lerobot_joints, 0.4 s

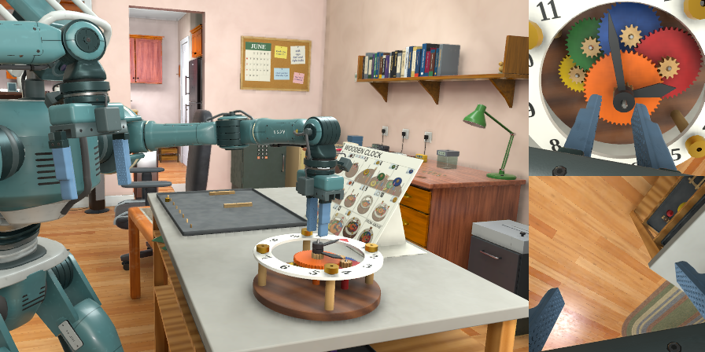R joints 140 51 -110 119 -60 91 -117, 363 -200 283, 12 0 -99, 0 100 0, 110. L joints 95 21 -89 53 -88 95 81, 611 185 144, 0 0 -100, 76 -65 0, 31. Torso joints 326. Base. Camera 845 -752 424, -35 92 -17, 93 36 3
{"right_j1.pos": 140.2, "right_j2.pos": 51.3, "right_j3.pos": -110.1, "right_j4.pos": 118.8, "right_j5.pos": -60.2, "right_j6.pos": 90.6, "right_j7.pos": -117.1, "right_grip.pos": 100, "left_j1.pos": 94.8, "left_j2.pos": 21.4, "left_j3.pos": -89.3, "left_j4.pos": 52.6, "left_j5.pos": -88.2, "left_j6.pos": 94.7, "left_j7.pos": 81.0, "left_grip.pos": 28, "t1.pos": 326.1, "forward.pos": 0.0, "left.pos": 0.0, "turn_left.pos": 0.0}

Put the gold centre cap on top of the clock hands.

{"right_j1.pos": 140.3, "right_j2.pos": 51.2, "right_j3.pos": -110.1, "right_j4.pos": 118.7, "right_j5.pos": -60.2, "right_j6.pos": 90.7, "right_j7.pos": -117.1, "right_grip.pos": 100, "left_j1.pos": 96.8, "left_j2.pos": 40.3, "left_j3.pos": -90.8, "left_j4.pos": 75.5, "left_j5.pos": -86.3, "left_j6.pos": 94.9, "left_j7.pos": 84.1, "left_grip.pos": 26, "t1.pos": 325.3, "forward.pos": 0.0, "left.pos": -0.1, "turn_left.pos": 0.0}
